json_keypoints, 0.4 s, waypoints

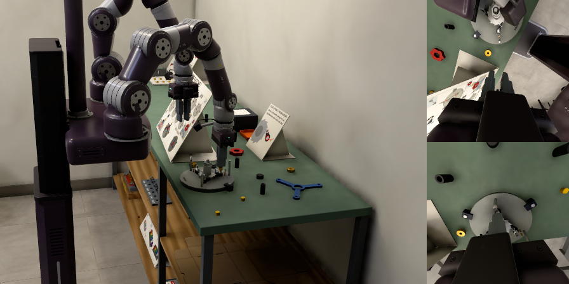R 412 -6 65, -1 0 -100, 0 -100 0, 0. L 307 121 198, 0 0 -100, -98 -19 0, 17. Base. Camera -170 -1611 756, 31 89 -34, 95 -31 4
{"right": {"points": [413.7, -6.3, 185.3, 412.4, 4.2, 65.4, 412.4, -15.8, 65.3]}, "left": {"points": [306.9, 121.2, 317.5, 289.3, 117.3, 197.5, 325.3, 124.3, 197.6]}, "base": [0.0, 0.0, 0.000]}

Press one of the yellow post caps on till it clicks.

{"right": {"points": [412.5, -6.2, 171.2, 411.4, 4.3, 51.2, 411.4, -16.0, 51.2]}, "left": {"points": [305.7, 120.8, 317.9, 288.2, 117.0, 197.8, 324.2, 124.0, 197.9]}}
